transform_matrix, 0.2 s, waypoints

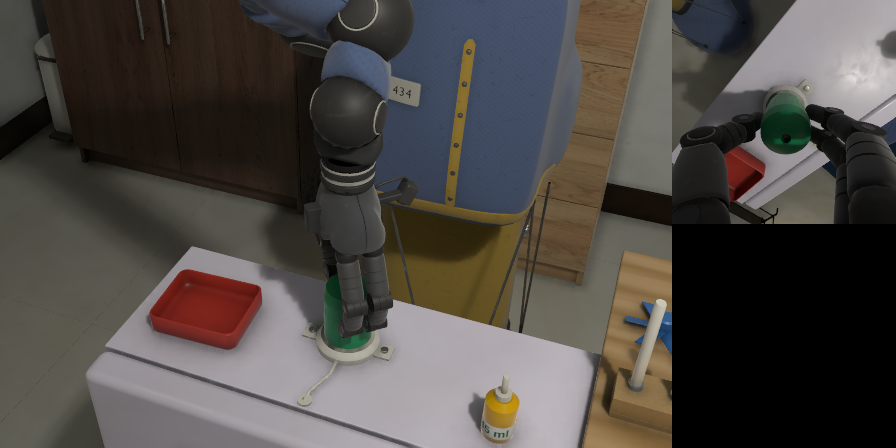R 687 42 990, -1 0 -100, 76 65 -1, 50, tips 0 -36 176, 15 36 178, -15 36 178. Camera 1391 300 1671, -75 -29 -60, -36 93 0
matrix: -0.651 0.759 -0.007 0.687 0.759 0.651 -0.003 0.042 0.003 -0.007 -1.000 0.990; gripper: 0.050; thumb: 0.000 -0.036 0.176; index: 0.015 0.036 0.178; middle: -0.015 0.036 0.178

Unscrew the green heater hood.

matrix: -0.858 0.513 -0.007 0.687 0.513 0.858 -0.004 0.042 0.004 -0.007 -1.000 0.991; gripper: 0.035; thumb: 0.000 -0.014 0.169; index: 0.015 0.018 0.174; middle: -0.015 0.017 0.174
